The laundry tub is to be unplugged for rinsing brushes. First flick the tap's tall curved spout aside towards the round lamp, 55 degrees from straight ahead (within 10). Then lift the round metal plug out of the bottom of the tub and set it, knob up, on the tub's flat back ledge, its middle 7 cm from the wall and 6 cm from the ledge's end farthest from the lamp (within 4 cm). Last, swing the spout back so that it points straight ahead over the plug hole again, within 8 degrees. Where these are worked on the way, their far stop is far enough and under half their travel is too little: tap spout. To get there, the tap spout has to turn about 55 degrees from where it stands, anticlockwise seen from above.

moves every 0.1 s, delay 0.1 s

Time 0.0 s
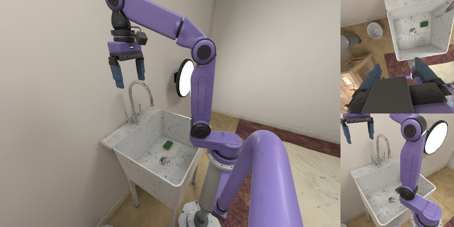C532 R465538357500600500552500585094e525511350

hold
R501502506501500501500
R502504515501500502500
R503507527502500504500
R504511538503500506500
R505513546504500507500
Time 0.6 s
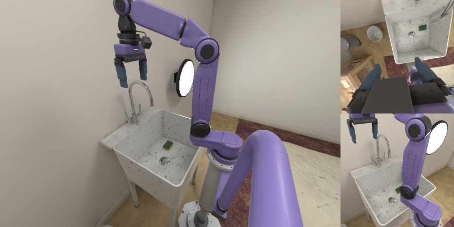C532 R466542368494600503552500585094e531511353

R506513549505500507500
R506513550505500507500
R506514551505500508500
R506514551505500508500
R505514551505500508500
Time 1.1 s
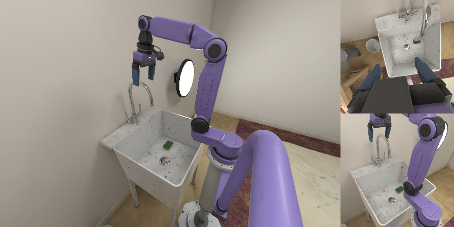C532 R470549393481598511552500585094e538511357

R503517549505501508500
R500522547505501508500
R497527541505500508500
R493530533505500508500
R490531526505500507500
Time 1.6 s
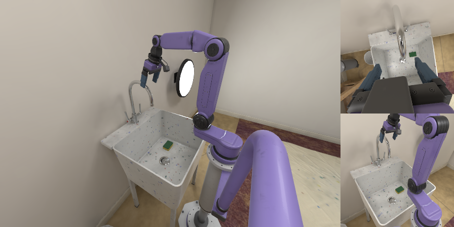C532 R470561418467592520552500585094e541511363

R488532520505500507500
R488529513504500506500
R491522507502500504500
R494512503501500502500
R497504501
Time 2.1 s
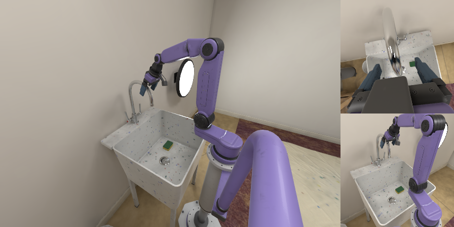C532 R465576427458587526552500585094e538511368

hold
hold
R503500506500497500460
R507500514500492501460
R510500523500488501460
R510500530500485500500
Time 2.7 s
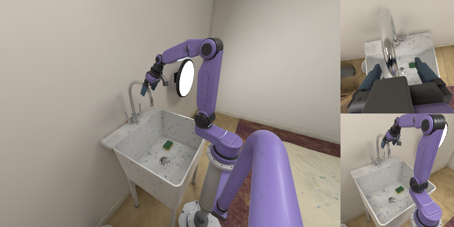C532 R467576431455586523545500589087e539511373

R508500535500483500466
R506500537500481500500
R502500539501481500500
R498500538501482500500
R494500535500483500500
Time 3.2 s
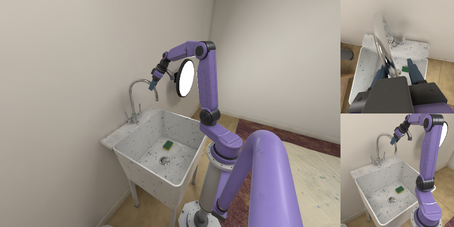C532 R470576451450587506513500599050e535516395

R492500531500484500500
R493500524501488501500
R494500516501492501500
R497500508
R499500503
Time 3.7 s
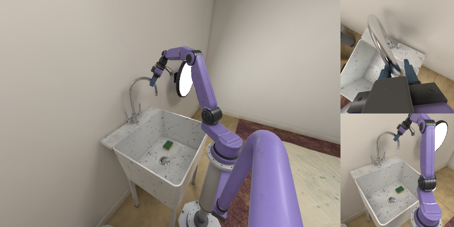C532 R467576463450586495490500599038e530524409

hold
hold
R509501503500502499540
R520504507500504499540
R531509511500507498540
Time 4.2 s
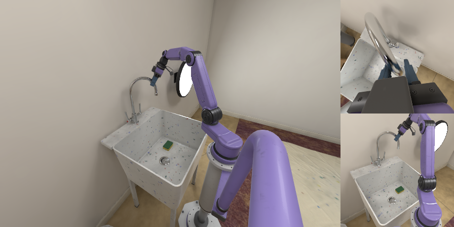C532 R471577466450587496492500600038e532524409

R537514511500510497540
R533521507499514497540
R525526501499516497540
R515530495499517498540
R508532490499518498528
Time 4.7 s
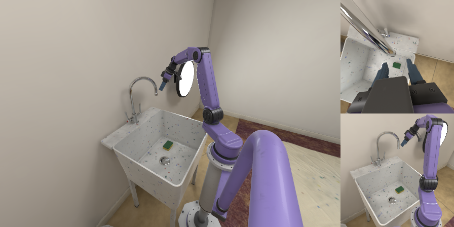C532 R486589468455589508519501598078e539520405

R504534487499518497500
R502535486499518498500
R501536485499518498500
R501536484499518498500
R501536484499517498500
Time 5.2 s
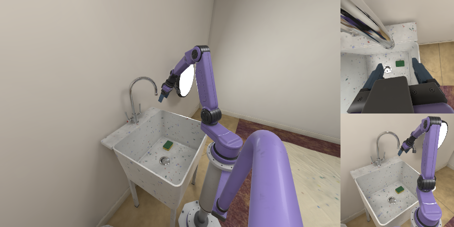C532 R487609460463591520552502586080e535518400

R501536485499517498500
R501536484498518498500
R502536484498518498500
R502537484499518497500
R502537484499517497470
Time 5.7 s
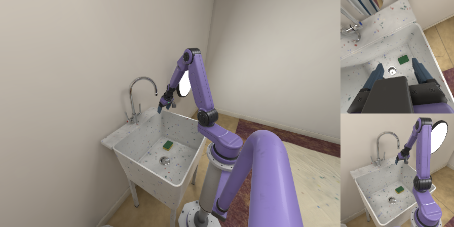C532 R488630451476593529578501563080e523522401

R501539482499513498500
R501542481499508499500
R500544480
R501546478500499500500
R500547477500496500500
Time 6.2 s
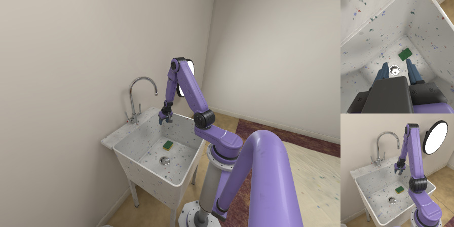C532 R488653440481593530585500553050e509535409

R499547478499496500500
R499548478499496500500
R499547477500496500500
R500547477500496499500
R500547478500496499500
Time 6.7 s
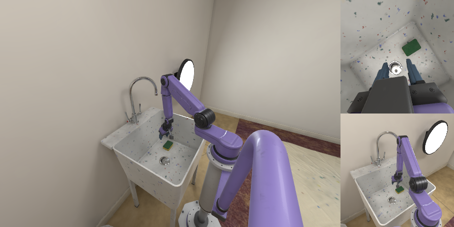C532 R488680428479594528580500560050e495560416

R500547478499496500500
R500546478499496500500
R500543479500497500500
R500539481500497500500
R500529486
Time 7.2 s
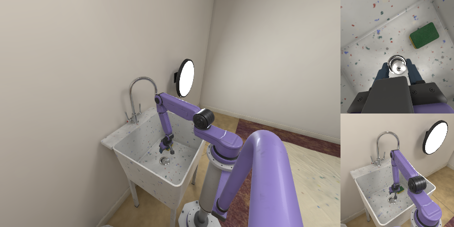C532 R487705416478594526576500565050e487586414

R500519490499498500500
R500509495
hold
hold
R505507497
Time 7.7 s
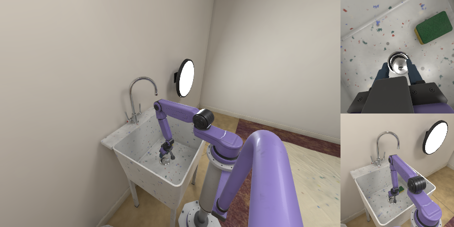C532 R487710413477594525575501566050e486592412

R509515494501500499500
R509519495
R507521495
R505520498
R502516499
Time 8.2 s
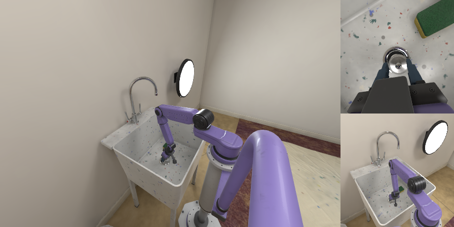C532 R491720411478594526575499566050e488603411

R500509500
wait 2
R500500500500500500460
R500500500500500500460
R500500500500500500460
hold
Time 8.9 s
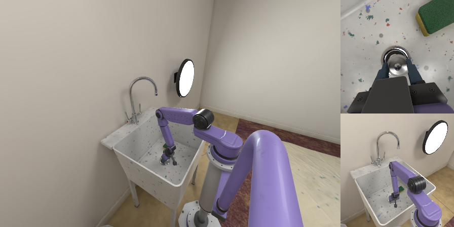C532 R491723411478594526575499566050e488605410

hold
R500500500500500500477
hold
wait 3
R500490500
R500478500
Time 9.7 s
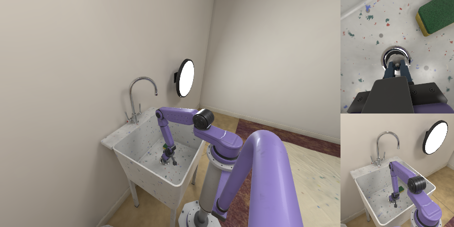C532 R491721411478594526575499566019e488603411

R498465500
R494455499
R488451498500498500500
R482451498500495500500
R476452497500493500500
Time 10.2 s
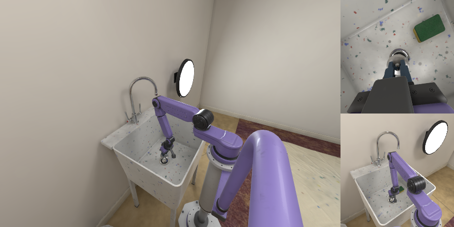C532 R486697410477594525573499569019e483579410

R471454496500492500500
R468455496500492500500
R468456496500492500500
R468456496500492500500
R468456496500492500500
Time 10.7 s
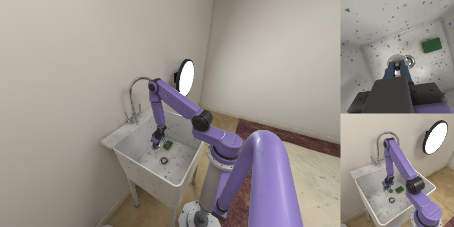C532 R470672408474594521562499579019e484551397

R468456496500492500500
R468456496500492501500
R465458495500491501500
R463460495500491500500
R460465495500491500500
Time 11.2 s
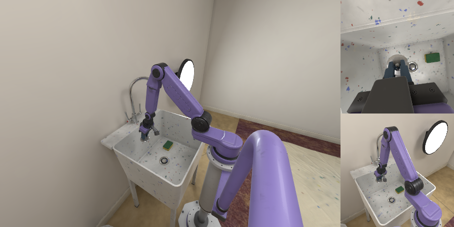C532 R453650406471594517549500587019e490535386

R456470494500492500500
R451476493500492500500e494502492
R449482494500494501500e488509496
R448491494499495501500e481517495
R447497493499496501500e475523494
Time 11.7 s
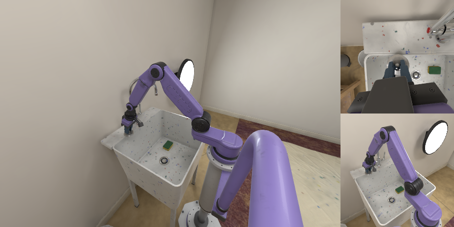C532 R424636403469594512536500593019e486535378

R450502494500496500500e474527496
R455506495501497500500
R466507496501498501500
R478505498500499501500
R489502499
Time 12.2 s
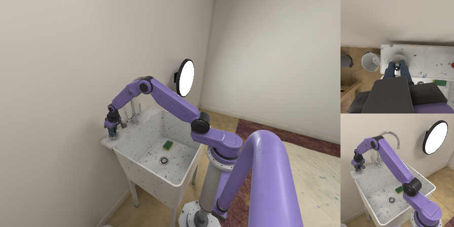C532 R403639401468594510531500595019e475548377

hold
hold
hold
R500507500
R499514500
R500515500
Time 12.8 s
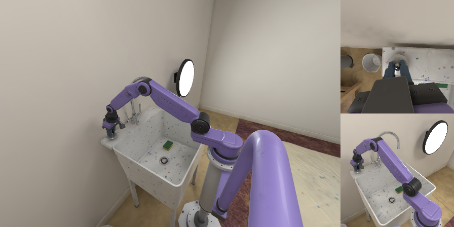C532 R402641400468594510531500595019e473551377

R500512500500500501531
R500507500
hold
hold
hold
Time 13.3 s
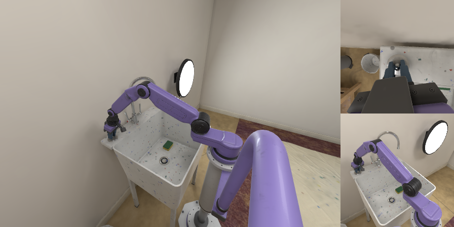C532 R402645400467594510531500595027e473553377

hold
hold
hold
R504491499
R509480499
R515470499500499500500
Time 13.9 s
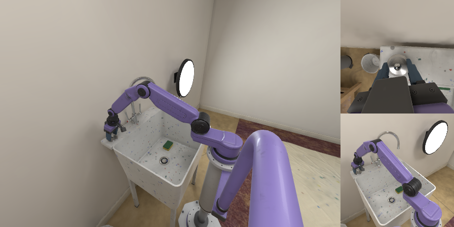C532 R403642400467594510531500595050e475549377

R522463501500499500540
R528461506500497501540
R533462511500496501540
R536463513500496501540
R536465514500495502533
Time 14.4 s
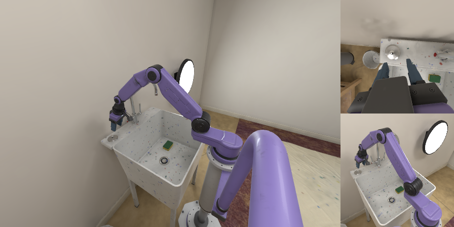C532 R418622403465593509527501596076e492529378

R536465515500495502500
R536465514500495501500
R537465514500496501500
R537465514500496501500
R536465514500495502500
